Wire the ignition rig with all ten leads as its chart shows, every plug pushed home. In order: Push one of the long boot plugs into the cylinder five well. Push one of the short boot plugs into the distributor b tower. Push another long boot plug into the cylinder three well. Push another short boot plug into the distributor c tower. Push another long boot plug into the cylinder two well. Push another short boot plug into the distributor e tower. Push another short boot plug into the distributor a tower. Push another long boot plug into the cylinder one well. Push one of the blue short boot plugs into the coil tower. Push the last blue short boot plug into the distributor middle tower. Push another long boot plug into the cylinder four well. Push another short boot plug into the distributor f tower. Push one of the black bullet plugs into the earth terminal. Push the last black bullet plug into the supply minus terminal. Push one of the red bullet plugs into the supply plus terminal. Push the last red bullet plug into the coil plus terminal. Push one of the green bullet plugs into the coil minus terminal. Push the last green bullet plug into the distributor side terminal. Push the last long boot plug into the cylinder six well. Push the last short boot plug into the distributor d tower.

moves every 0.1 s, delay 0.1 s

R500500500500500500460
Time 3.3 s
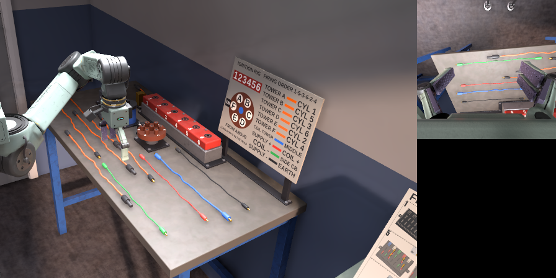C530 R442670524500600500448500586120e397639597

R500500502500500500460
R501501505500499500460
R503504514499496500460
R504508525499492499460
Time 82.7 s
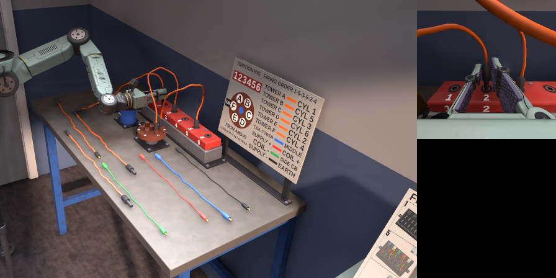C530 R462691679581500559559500419018e370652711

hold
hold
hold
hold
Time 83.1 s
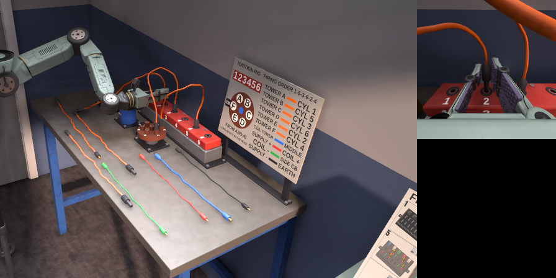C530 R463691679581500559559500419018e369652712

hold
R501502500
R501504500
R500506500
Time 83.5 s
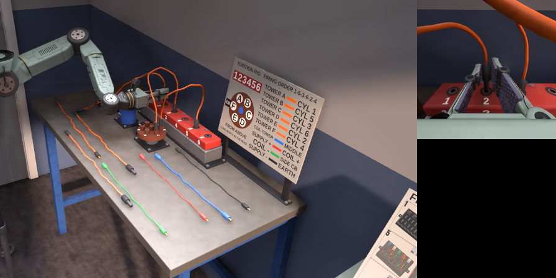C530 R463692679581500559559500419018e370652712

R500506500
R500507500
R500507500
hold
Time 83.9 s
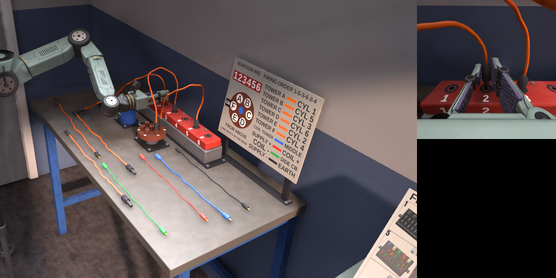C530 R463694679581500559559500419018e371654711

hold
hold
R500505499
R500510499
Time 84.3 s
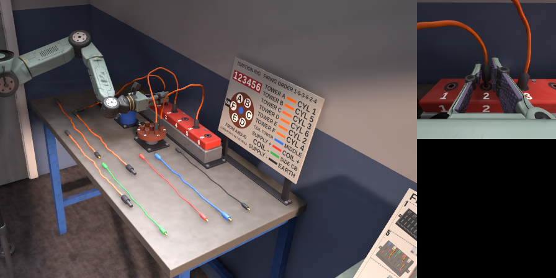C530 R463695679580500559559500420018e371655711

R500514499
R500517500
R500517500
R500520500
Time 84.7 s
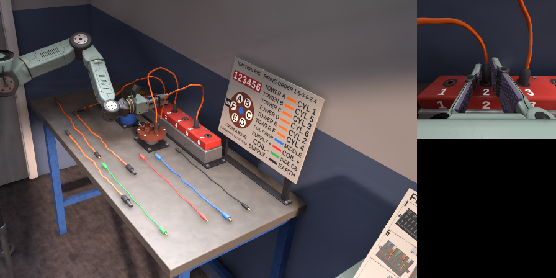C530 R463698679580498559559500419018e372658711

R500515499
hold
hold
R500507500
